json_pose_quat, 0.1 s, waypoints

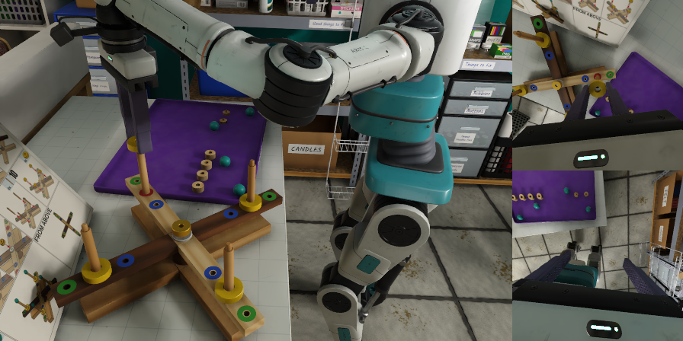R 278 -128 347, 0 0 -100, 0 -100 0, 128. L 475 449 191, -1 0 -100, 79 -62 0, 41. Base. Camera 102 991 568, 22 -79 -57, -95 -29 3
{"right": {"position": [0.278, -0.128, 0.347], "rotation": [0.001, -1.000, 0.000, 0.000], "gripper": 0.128}, "left": {"position": [0.475, 0.449, 0.191], "rotation": [0.002, -0.899, -0.439, 0.002], "gripper": 0.041}, "base": [0.000, 0.000, 0.000]}

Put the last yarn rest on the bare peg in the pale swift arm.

{"right": {"position": [0.277, -0.128, 0.347]}, "left": {"position": [0.475, 0.449, 0.177], "rotation": [0.001, -0.900, -0.436, 0.000], "gripper": 0.001}}
